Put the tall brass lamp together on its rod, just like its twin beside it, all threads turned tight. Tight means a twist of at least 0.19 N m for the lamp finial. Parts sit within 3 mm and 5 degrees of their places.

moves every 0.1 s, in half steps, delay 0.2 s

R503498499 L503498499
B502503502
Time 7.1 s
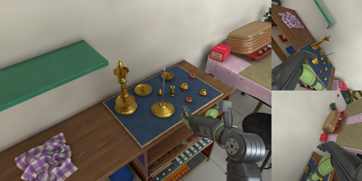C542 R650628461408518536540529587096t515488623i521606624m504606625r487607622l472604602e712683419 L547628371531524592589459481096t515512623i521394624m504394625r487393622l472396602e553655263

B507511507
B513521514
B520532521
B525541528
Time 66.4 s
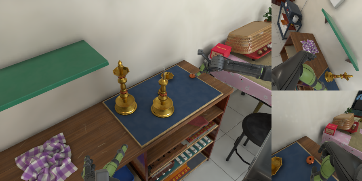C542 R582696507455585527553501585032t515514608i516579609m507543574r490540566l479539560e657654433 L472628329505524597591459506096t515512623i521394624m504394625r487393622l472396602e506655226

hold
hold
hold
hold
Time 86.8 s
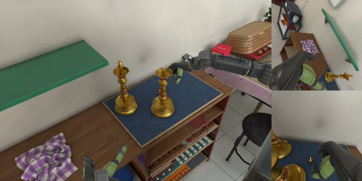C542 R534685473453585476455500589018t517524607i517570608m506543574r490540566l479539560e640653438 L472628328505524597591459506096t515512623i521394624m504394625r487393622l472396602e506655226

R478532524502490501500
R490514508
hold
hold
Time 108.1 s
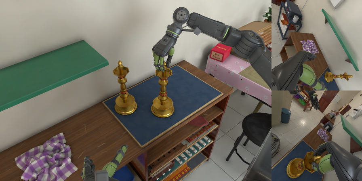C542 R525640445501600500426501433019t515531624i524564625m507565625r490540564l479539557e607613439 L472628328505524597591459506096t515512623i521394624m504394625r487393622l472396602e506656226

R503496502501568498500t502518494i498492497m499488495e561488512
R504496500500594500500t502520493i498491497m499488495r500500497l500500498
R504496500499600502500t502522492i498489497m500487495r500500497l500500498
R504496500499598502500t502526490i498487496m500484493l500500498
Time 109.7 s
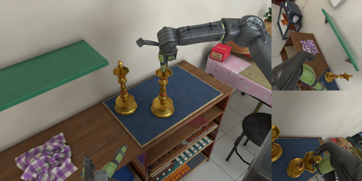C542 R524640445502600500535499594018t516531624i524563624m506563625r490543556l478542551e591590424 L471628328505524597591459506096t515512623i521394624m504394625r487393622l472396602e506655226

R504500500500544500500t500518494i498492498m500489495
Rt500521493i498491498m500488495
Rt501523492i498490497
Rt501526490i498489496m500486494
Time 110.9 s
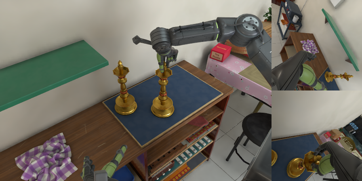C542 R524640445502600500520499598026t516526624i524567625m506567625r490543556l478542551e595588424 L472628328505524597591459505096t515512623i521394624m504394625r487393622l472396602e506655226

R504496500499396502500t499499500i500501500r500498506l501498505
R504496500499396502500r500499504
R506498501500398500500l500499503e573538534
R503496502499400502500r500498503l500500502
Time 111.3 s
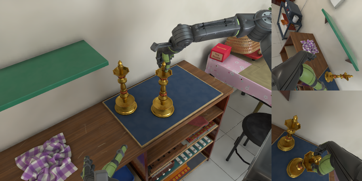C542 R524640444502600500446501584027t515526624i524568625m506568625r490541561l479539555e614592434 L471628328505524597591459506096t515512623i521394624m504394625r487393622l472396602e506655226

R504498500499402502500r500498503
R505498503499404502500r500499503l501500502
R502498504500404500500
R502498504500402500500r500501501l500500502e473568516
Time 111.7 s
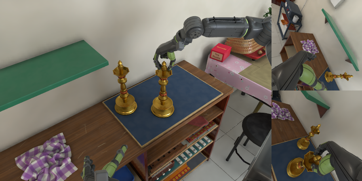C542 R525640444502600500404502527028t515525624i524568625m506568625r490539564l479539557e623601439 L472628328505524597591459506096t515512623i521394624m504394625r487393622l472396602e506655226

R502500501500398500500t500503500i500496500m500495500r500501502l500500502
R503504502500396500500
R503500499499404502500t500503501i500501501m500499500
R504498498499442502500t500503501i499502500m500501500
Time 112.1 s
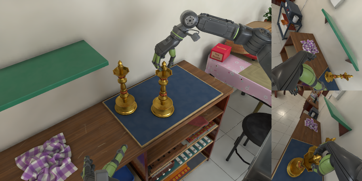C542 R525640445502600500411502455024t515527624i524567625m506565626r490540566l479539559e613612440 L471628329505524597591459506096t515512623i521394624m504394625r487393622l472396602e506655226

R506498499502480501500t500502500i499497500m500497499
Rt501512496i499492498m500492497r500500497l500500498
Rt502515495i499490498m500490497l501500497
Rt501511496i499493498r500500497
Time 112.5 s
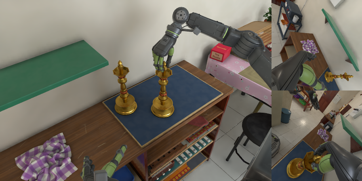C542 R525640445501600500426501433020t515530624i523565625m506566626r490540566l479539559e606613439 L471628328505524597591459506096t515512623i521394624m504394625r487393622l472396602e506656226

R503498502500510500500t501513496i499492498m500489496r500500497l501501497
R503496502500546500500t501517494i499491497m499488495e541490509
R504496500501582498500t502520493i499490497m499487495r499500497l500500498
R504496500500598500500t502523491i498489496m499486494r499500497l500500498
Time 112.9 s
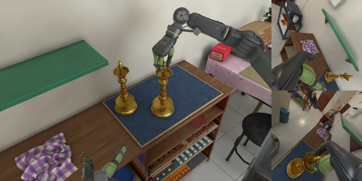C542 R524640445502600500417502444019t515530624i524564625m506564625r491540561l479540555e610613440 L471629328505524597591459506096t515512623i521394624m504394625r487393622l472396602e506656226

R504496500501600503500t502525490i498488496m500485493l500500498
R503496499501600503500m500484493r500501497l500501498
R502496501500600500500l500501498e514454490
R502496501500602500500
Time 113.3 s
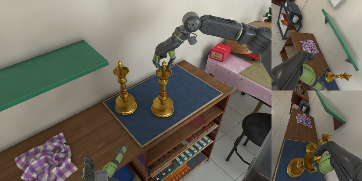C542 R525640444502600500401502512017t516532623i524563625m506564625r490540558l479540553e621608441 L471628328505524597591459506096t515512623i521394624m504394625r487393622l472396602e506655226

R503496499502602501500t502522491i497489496m500485493r500501499l500501499
R502498501502604501500t502523491
R502498501500604500500t502522491r500501499e432458470
R502498501500604500500t500517495i499493498m499489496r500501499l500500499
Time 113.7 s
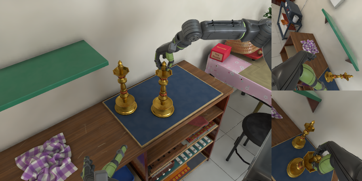C542 R524640444501600500436501577018t516531623i524563625m507564625r490541557l478542551e616599437 L471628328505524597591459506096t515512623i521394624m504394625r487393622l472396602e506655226

R503498499500604500500
R503498499500604500500t500517494r499501499e413484458
R503500499498602499500e412476445
R504500500500602500500e413472435
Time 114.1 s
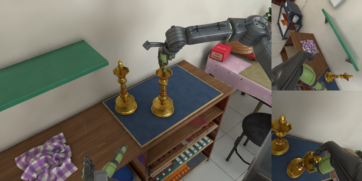C542 R524640445501600500507500600018t515530624i524563625m507564625r490542556l478542550e598593429 L471628328505524597591459506096t515512623i521394624m504394625r487393622l472396602e506655226

R504500500500598500500
R504500500500566500500t502519494i498492498m499488495
hold
Rt502522492i498490497m499487494
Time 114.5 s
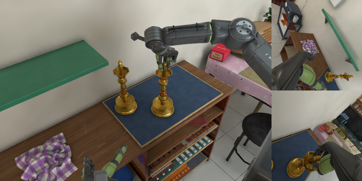C542 R524640445501600500566499575018t515530623i524563625m506564625r489543555l478542550e583592419 L471629328505524597591459506096t515512623i521394624m504394625r487393622l472396602e506655226

R504498500500498500500t502525490i498489496m499486493
R503500499t502526490
Rt502521492i498491497m500489495
R503500499500502500500t500508498i499497499m501496499
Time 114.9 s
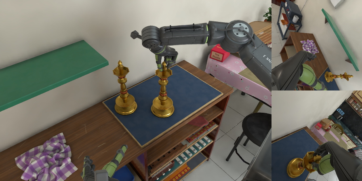C542 R524640445501600500568499574017t516531623i524563625m505563624r489543555l478542550e582592419 L471628328505524597591459506096t515512623i521394624m504394625r487393622l472396602e506655226

Rt500499500i500501500m501501500
R503500499500466500500t500497500i500503500m500503500e526478507
R503498499500422500500t500497500e563458520
R504496500499400502500
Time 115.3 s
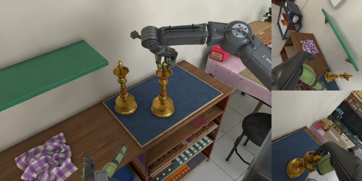C542 R524640445502600500562499579022t516529623i524565625m506566625r489543555l478542550e584590419 L471628328505524597591459506096t515512623i521394624m504394625r487393622l472396602e506655226

R507498500499396502500
R504496500499396502500
R503496499500396500500i500501500m500501500r500499502l500499501
R503496499500396500500l501499502e585526541
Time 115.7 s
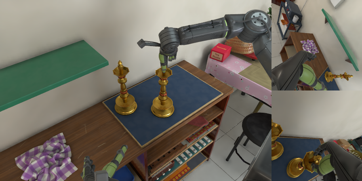C542 R524640445502600500491500600025t516527624i523566625m506566625r489543555l478542550e603587428 L472628328505524597591459505096t515512623i521394624m504394625r487393622l472396602e506655226

R504498500499398502500r500499503l501499503
R506496501499398502500t500499501r500499507l501499506
R506496501499400502500i500501501m500501501e551544527
R505498503499404502500r500500503l500499502
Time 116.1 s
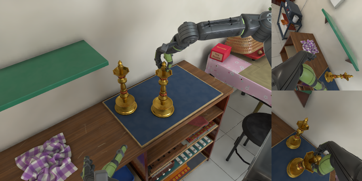C542 R524640444502600500425501566026t515526624i523567625m506567625r490541560l478540554e619595436 L471628328505524597591459506096t515512623i521394624m504394625r487393622l472396602e506655226

R502498504499406502500r500500502l500500502
R501498503500404500500r500500502e480574521
R503500502500400500500t500502500i500497500m500498500r500499503l501500503e457576516
R505504503500396500500t500504499i500497499m500497499
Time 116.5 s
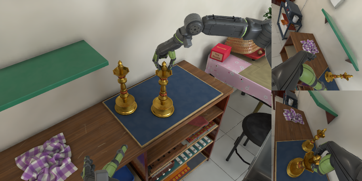C542 R525639444502600500400502501028t515526624i524568626m506568626r490541564l478540558e621606440 L472628328505524597591459506096t515512623i521394624m504394625r487393622l472396602e506655226

R503500502500396500500t501514496i499492498m500493497r500500499l501500499
R504500498499422502500t500505499i500495499m500497499r501500500l501500500
R504498498501462503500t501513496i499490497m500493497r500501498l500500498
Rt502524491i498486496m500489496r500500497l500500497
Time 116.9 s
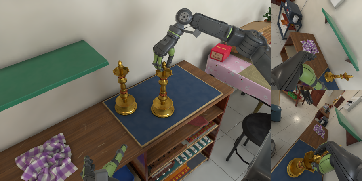C542 R525640445502600499423501437019t516531623i524566625m506565624r490540565l479539559e607614439 L471628328505524597591459506096t515512623i521394624m504394625r487393622l472396602e506655226

Rt503527489i498485495m500488495
Rm500487495r500500497l501501498
Rr500500497l501501498
R503496499501526498500l501501498
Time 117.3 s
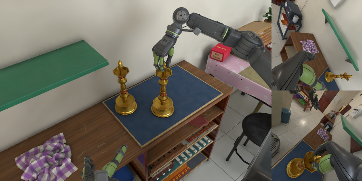C542 R525640445501600500426501433017t516533623i524564625m506564624r490540562l479540556e606614439 L471628328505524597591459506096t515512623i521394624m504394625r487393622l472396602e506656226

R504496498501568498500r500500497l500500498e561490512
R504496498500594500500
R504496498499598502500t503526489r500501497l500500498
R503496499500598500500
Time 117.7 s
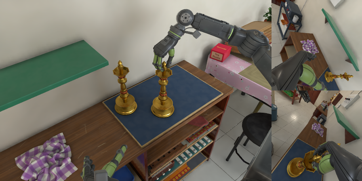C542 R525640445502600500405502468017t515532623i524564625m506564625r490540559l479540553e616612441 L472628328505524597591459506096t515512623i521394624m504394625r487393622l472396602e506656226

R501496498502598501500e523458493
R501496498502600501500r500501499l500501499
R501498498500602500500
R498498499500604500500
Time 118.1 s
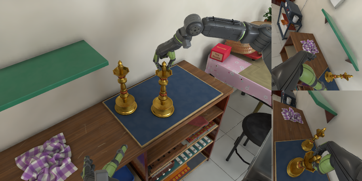C542 R525640444502600500408501539017t515532623i524564625m506564625r490541557l479541552e622605440 L472628328505524597591459506096t515512623i521394624m504394625r487393622l472396602e506655226

R500498500500604500500r499501499e439456474
R500498500500604500500
R499500502500604500500
R501500503500604500500e412480460
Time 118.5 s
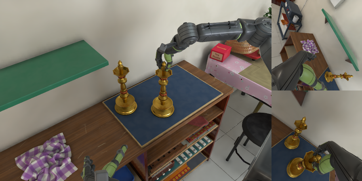C542 R524640444501600500460501592017t515532623i524564625m506564625r490542556l478542551e610597435 L472628328505524597591459506096t515512623i521394624m504394625r487393622l472396602e506655226

R501500503500602500500e412474448
R501502503498604499500e413464432
R502500504498604499500t505527489r500501500e410474428
R502500504500584500500
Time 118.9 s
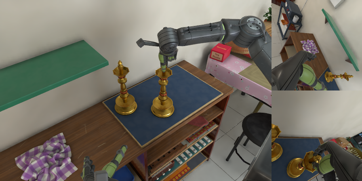C542 R524640444501600500534499594017t515532623i524563625m506564624r490542556l478542551e592591424 L471628328505524597591459506096t515512623i521394624m504394625r487393622l472396602e506655226

R503500502500546500500
R503500502
hold
hold
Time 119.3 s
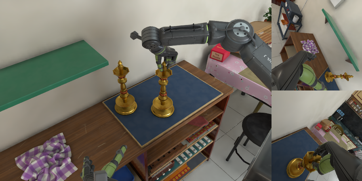C542 R524640445502600501568498574017t515532623i524563625m506564624r490543556l478542551e582591418 L471628328505524597591459506096t515512623i521394624m504394625r487393622l472396602e506655226

R503502502499502502500t503516495i498492498m500493497
R503502502499500502500t500501500i500499500m500499500
R503502502497462501500t500498500i500502500m500502500e528484512
R502500501497420501500t500497500i500504500m500504500
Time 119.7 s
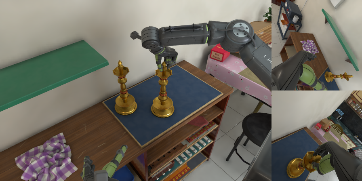C542 R524640445501600501568498573018t515531624i524564625m506564625r490543556l478542551e582591418 L471628328505524597591459506096t515512623i521394624m504394625r487393622l472396602e506655226

R503498499498400499500
R506498499500396500500i500501500e589488543
R504498498499396502500m500499500
R504496498499396502500m500499500
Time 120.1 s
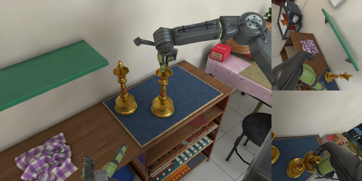C542 R524640445502600500509499600025t516527624i524567625m506568625r490543556l478542551e598587425 L472628328505524597591459505096t515512623i521394624m504394625r487393622l472396602e506655226

R504496500499396502500e585526541
R504496500499398502500t500499500i500501500m500501500r500498503l500499501
R504496500499398502500t500498500
R504498500500400500500r500498506l501498505e549546528
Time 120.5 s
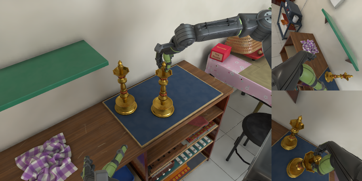C542 R524640444502600500437501578025t516527624i524567625m506567625r490543557l478541551e616592434 L471628328505524597591459506096t515512623i521394624m504394625r487393622l472396602e506655226

R505498503499404502500r500499505l501499504
R502496504499406502500r500500504
R502498504500404500500r500500502l500500502e483572520
R503500502500402500500t500499501i499499500m500500501r500500503l500499504
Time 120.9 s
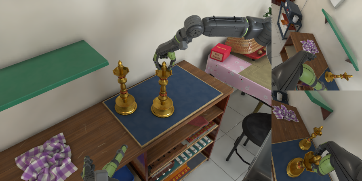C542 R525640444502600500401502517027t515526624i524568625m506568625r490541563l479540556e623602439 L472628328505524597591459506096t515512623i521394624m504394625r487393622l472396602e506655226

R503504502498400499500t500503501i499496500m500496501
R502498501500398500500
R503500499499422502500t500503500i500499500m500499500
R504500498499462502500t500507498i500496499m500497498r500500499l501501499
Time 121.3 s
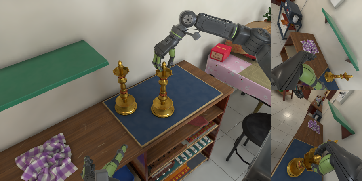C542 R525640445502600500416502447024t515527625i524567626m506565626r490540566l478539560e611612440 L471628329505524597591459506096t515512623i521394624m504394625r487393622l472396602e506655226

Rt501516495i499493498m500493497r500500497l501501497
Rt501518494i499491497m500492496
R504496500t502518494i499491497m500491496r500500497l501500497
Rt503519494i498490497m500489496r500500497
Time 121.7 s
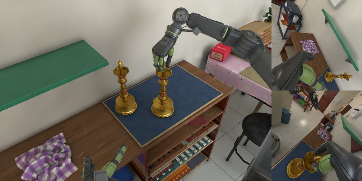C542 R525640445501600500426501433019t515531624i524565625m506565625r490541563l479540557e606613439 L472628328505524597591459506096t515512623i521394624m504394625r487393622l472396602e506656226

R504496500503528499500t503522492i498489496m499488495l500500498
R504496500503568499500t504524491i498488496m499487495r500500497l500500498
R506494499500592500500t503526489i498485495m499486494l500500498e574480510
R503494499499600502500t503527489m500485494r500501497l500501498
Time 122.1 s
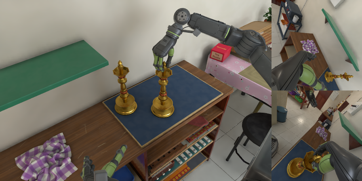C542 R525641445502600501413502452017t515532624i524564625m506564625r490540560l479539555e612613440 L471628328505524597591459506096t515512623i521394624m504394625r487393622l472396602e506656226

R503494499501600503500l500501498
R501494498502598501500r500501498
R501496498500600500500r500501498l500501499e497452486
R501496498500602500500
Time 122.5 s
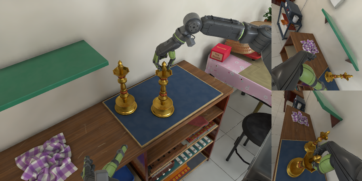C542 R525641444502600500402502522017t516532624i524564625m506564625r490541557l479540552e622606440 L472628328505524597591459506096t515512623i521394624m504394625r487393622l472396602e506656226

R501496498500602500500
R500496500500604500500
R500498500500604500500e427460466
R500498500502604501500
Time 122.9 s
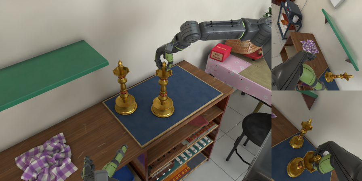C542 R524640444502600500443501582017t516531624i524564625m506563625r490542556l478541551e614597436 L471628328505524597591459506096t515512623i521394624m504394625r487393622l472396602e506655226

R500498500500604500500
R500500500500604500500e409486453
R502500501500604500500e410478440
R501500503500602500500e413484435
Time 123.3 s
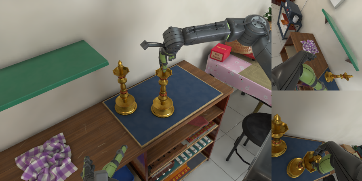C542 R524640445501600500516499599017t516531624i524563625m506563625r490542556l478541551e596592427 L471628328505524597591459506096t515512623i521394624m504394625r487393622l472396602e506655226

R501500503500584500500
R503500502499546502500
R503500502
hold
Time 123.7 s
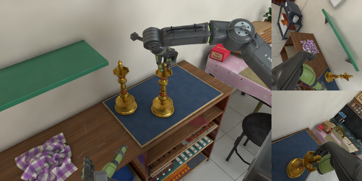C542 R524640445502600501567498574017t515531624i524563625m506563625r490542556l478541551e582591418 L471628328505524597591459506096t515512623i521394624m504394625r487393622l472396602e506655226

hold
R502500501498502499500t502516495i499492498m500492497r500501500
R502500501497500501500t500502500i500499500m500499500r500500499
R502500501497462501500t500498500i500502500m500502500r500499500
